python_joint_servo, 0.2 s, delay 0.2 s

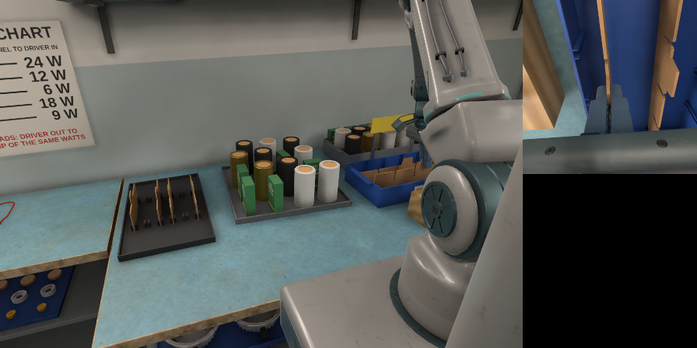R joints 14 42 -28 101 14 35 43, 489 -340 94, -1 -20 -98, 100 2 -1, 2. Torso joints 509. Base. Camera -161 332 486, 86 -24 -45, -28 -96 -3
arm.servo_j([0.249, 0.727, -0.482, 1.762, 0.248, 0.615, 0.745])
arm.gripper.move(0.002)
torso.move(0.509)
base.move(0.000, 0.000, 0.000)

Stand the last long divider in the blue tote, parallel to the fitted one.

arm.servo_j([0.266, 0.767, -0.460, 1.769, 0.267, 0.567, 0.735])
arm.gripper.move(0.000)
